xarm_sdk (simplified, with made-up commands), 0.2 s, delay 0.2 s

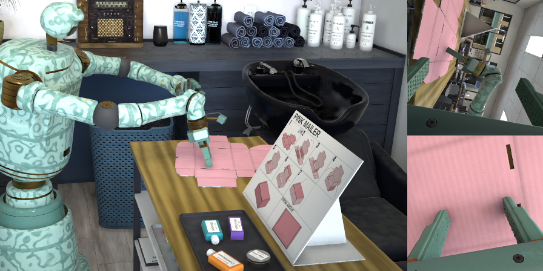R 717 -103 17, 29 5 -95, 19 -98 0, 68. L 604 271 117, 55 -83 -6, 4 -4 100, 110. Base. Camera 996 -1985 741, -15 94 -32, 98 17 4
right.set_servo_cartesian([717.3, -103.3, 17.3, 179.8, -17.5, 11.3])
right.set_gripper_position(525)
left.set_servo_cartesian([603.6, 270.8, 117.0, 93.5, 0.6, 33.7])
left.set_gripper_position(850)
base.move(0.0, 0.0, 0.0)

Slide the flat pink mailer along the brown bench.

right.set_servo_cartesian([674.6, -89.7, 8.9, 179.3, -16.9, 13.0])
right.set_gripper_position(527)
left.set_servo_cartesian([604.3, 270.6, 117.3, 93.5, 0.6, 33.7])
base.move(-0.1, -0.1, 0.0)
